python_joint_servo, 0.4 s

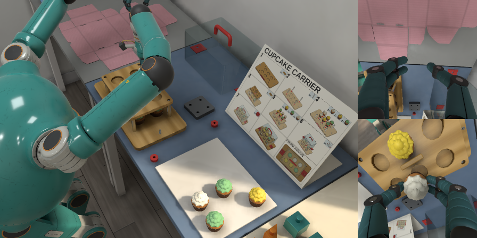R joints 142 39 -88 86 119 -88 14, 467 39 169, 0 0 -100, 46 89 0, 41, tips 0 -33 145, 12 25 146, -12 25 146. L joints 132 67 -92 46 -74 104 7, 624 400 203, -1 0 -100, 100 0 -1, 39, tips 0 28 145, 12 -28 147, -12 -28 147. Torso joints 380. Base. Camera 26 -941 1044, 35 59 -73, 86 -52 -1
right.servo_j([2.487, 0.672, -1.536, 1.507, 2.071, -1.531, 0.238])
right.gripper.move(0.041)
right.move_thumb(0.000, -0.033, 0.145)
right.move_index(0.012, 0.025, 0.146)
right.move_middle(-0.012, 0.025, 0.146)
left.servo_j([2.302, 1.173, -1.608, 0.796, -1.289, 1.808, 0.119])
left.gripper.move(0.039)
left.move_thumb(0.000, 0.028, 0.145)
left.move_index(0.012, -0.028, 0.147)
left.move_middle(-0.012, -0.028, 0.147)
torso.move(0.380)
base.move(0.000, 0.000, 0.000)

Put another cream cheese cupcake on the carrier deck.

right.servo_j([2.457, 0.659, -1.549, 1.530, 2.047, -1.482, 0.252])
right.gripper.move(0.026)
right.move_thumb(0.000, -0.029, 0.144)
right.move_index(0.012, 0.021, 0.146)
right.move_middle(-0.012, 0.023, 0.145)
left.servo_j([2.303, 1.174, -1.608, 0.796, -1.289, 1.808, 0.119])
left.move_thumb(0.000, 0.029, 0.145)
